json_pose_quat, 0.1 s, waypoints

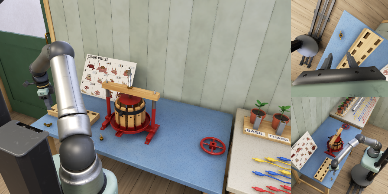R 385 498 155, 4 -7 -100, 83 56 -1, 46. Base. Camera -347 -399 832, 79 34 -51, 40 -92 2
{"arm": {"position": [0.385, 0.498, 0.155], "rotation": [0.033, 0.468, 0.883, -0.022], "gripper": 0.046}, "base": [0.000, 0.000, 0.000]}

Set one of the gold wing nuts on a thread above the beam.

{"arm": {"position": [0.371, 0.533, 0.084], "rotation": [0.018, 0.486, 0.874, -0.012]}, "base": [0.000, 0.000, -0.001]}
